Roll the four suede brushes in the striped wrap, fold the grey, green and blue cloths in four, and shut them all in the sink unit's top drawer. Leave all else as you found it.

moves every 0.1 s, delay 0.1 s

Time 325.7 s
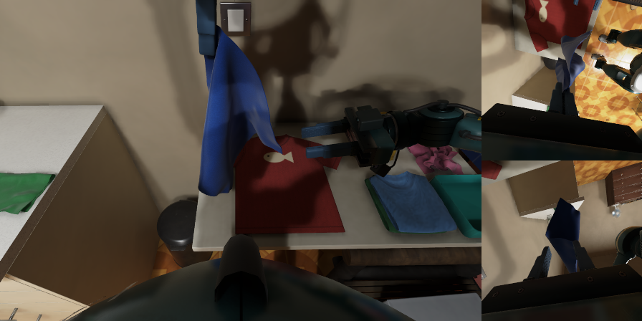C548 R532577330402521500500500400043e630543274 L492534332491599514500514401002e441471274 E500548

hold
hold
hold
hold
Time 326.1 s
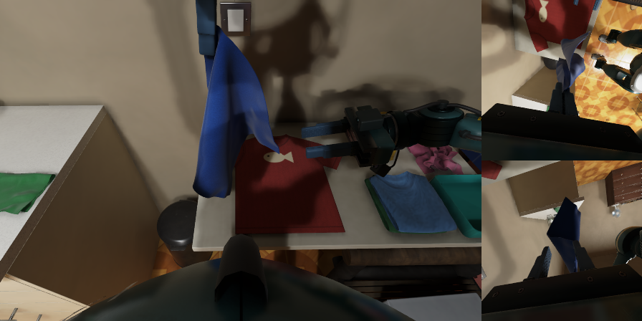C548 R532577330402521500500500400043e630543274 L492534332491599514500514401002e441471274 E500548

hold
hold
hold
hold
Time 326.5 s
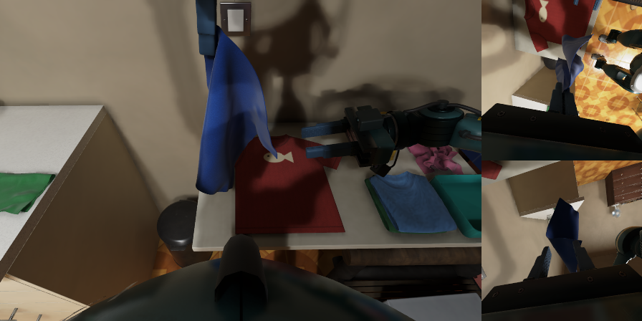C548 R532577330402521500500500400043e630543274 L492534332491599514500514401002e441471274 E500548

hold
hold
hold
hold
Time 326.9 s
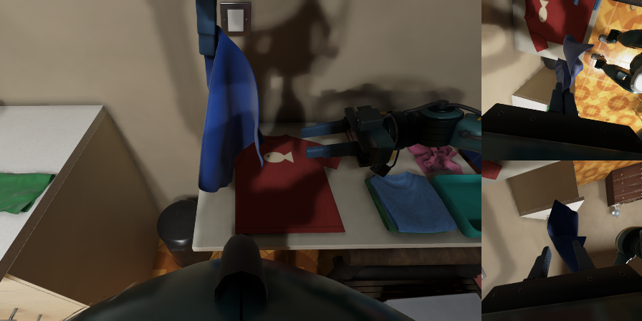C548 R532577330402521500500500400043e630543274 L492534332491599514500514401002e441471274 E500548

hold
hold
hold
hold
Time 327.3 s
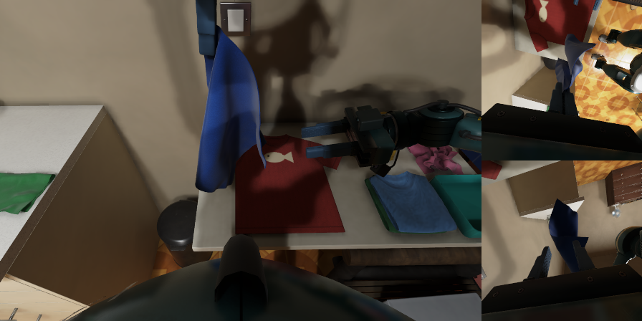C548 R532577330402521500500500400043e630543274 L492534332491599514500514401002e441471274 E500548

hold
hold
hold
hold
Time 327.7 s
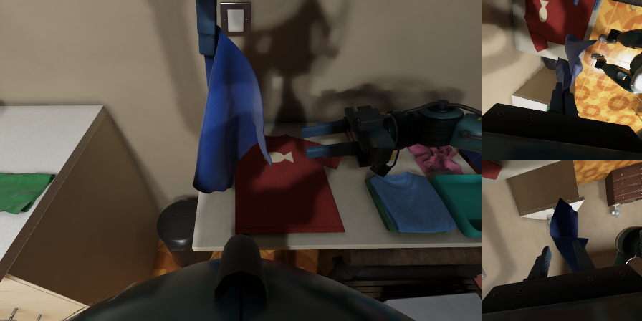C548 R532577330402521500500500400043e630543274 L492534332491599514500514401002e441471274 E500548

hold
hold
hold
hold
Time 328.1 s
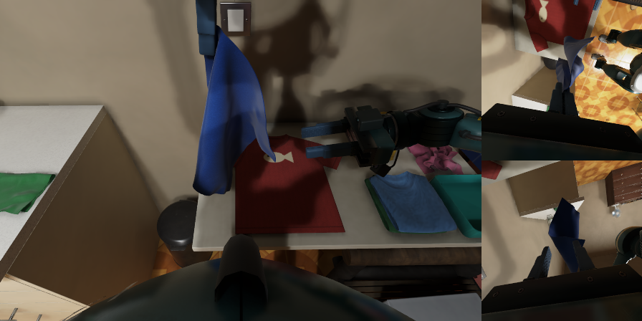C548 R532577330402521500500500400043e630543274 L492534332491599514500514401002e441471274 E500548

hold
hold
hold
hold
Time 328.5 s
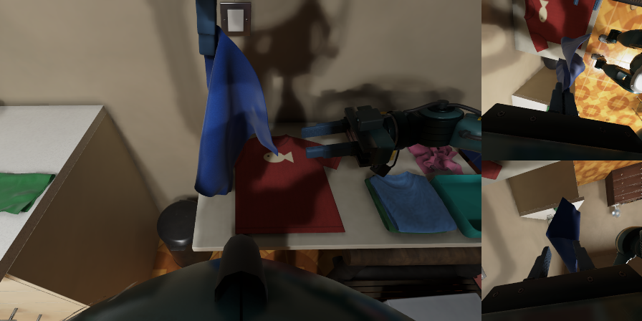C548 R532577330402521500500500400043e630543274 L492534332491599514500514401002e441471274 E500548

hold
hold
hold
hold
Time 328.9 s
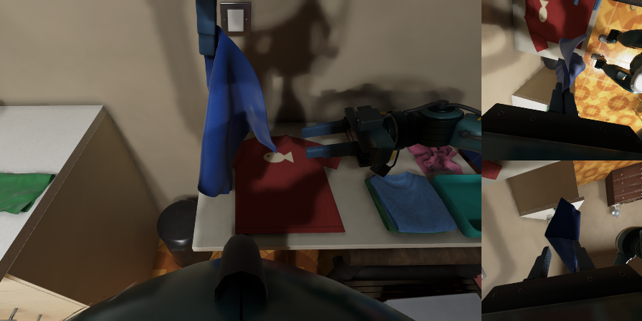C548 R532577330402521500500500400043e630543274 L492534332491599514500514401002e441471274 E500548

hold
hold
hold
hold
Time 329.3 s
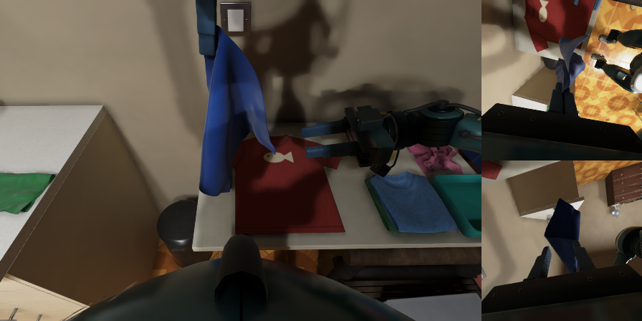C548 R532577330402521500500500400043e630543274 L492534332491599514500514401002e441471274 E500548

hold
hold
hold
hold
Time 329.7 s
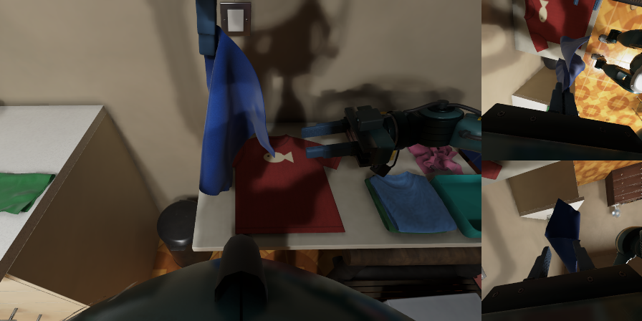C548 R532577330402521500500500400043e630543274 L492534332491599514500514401002e441471274 E500548

hold
hold
hold
hold
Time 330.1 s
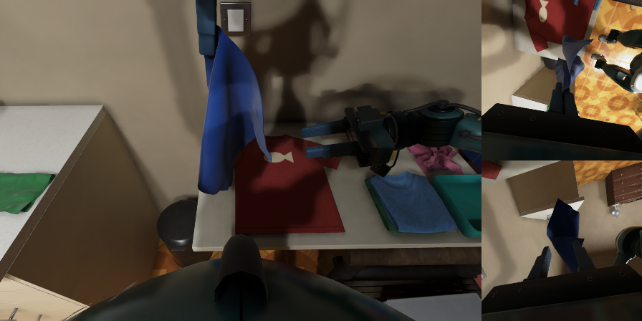C548 R532577330402521500500500400043e630543274 L492534332491599514500514401002e441471274 E500548

hold
hold
hold
hold
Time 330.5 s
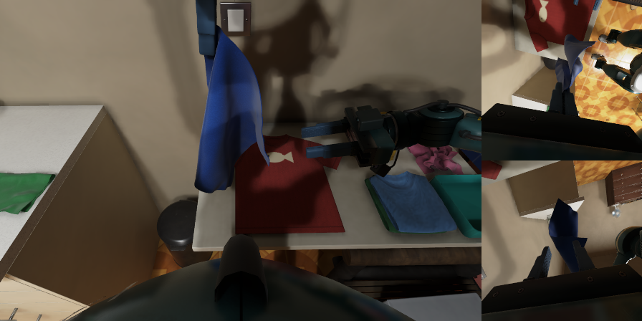C548 R532577330402521500500500400043e630543274 L492534332491599514500514401002e441471274 E500548

hold
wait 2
L500500500500499500500
R500499500500501500500 L500500500500498500500e497502503
R500499500500502500500 L500500500500496500500e496503505
